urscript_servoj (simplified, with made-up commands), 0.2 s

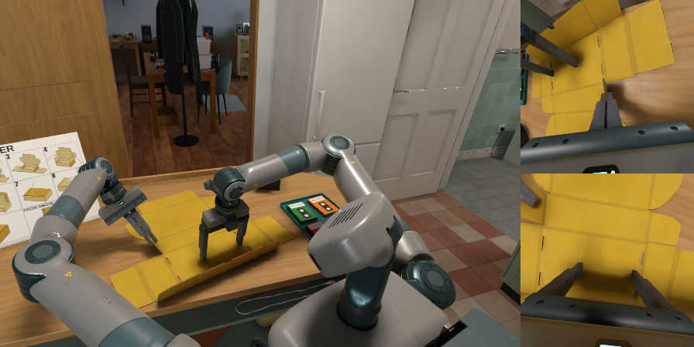R joints 110 15 -96 107 -83 83 -92, 548 17 917, 18 1 -98, 6 -100 0, 116. L joints 100 33 -95 63 -51 99 33, 663 198 934, -34 -40 -85, -6 91 -41, 2. Torso joints 544. Base. Camera -177 358 1631, 73 -47 -49, -52 -85 5
right: servoj([1.9144, 0.2693, -1.6757, 1.8762, -1.4409, 1.4540, -1.6114])
right: rq_move(25)
left: servoj([1.7487, 0.5674, -1.6533, 1.0964, -0.8866, 1.7316, 0.5750])
left: rq_move(251)
set_torso([0.544])
set_base([0.000, 0.000, 0.0000])

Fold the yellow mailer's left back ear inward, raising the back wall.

right: servoj([1.8994, 0.2704, -1.6863, 1.8816, -1.4555, 1.4422, -1.6145])
right: rq_move(24)
left: servoj([1.7478, 0.6106, -1.6360, 1.1609, -0.8976, 1.6766, 0.5677])
left: rq_move(255)
set_torso([0.543])
set_base([0.000, 0.000, -0.0001])
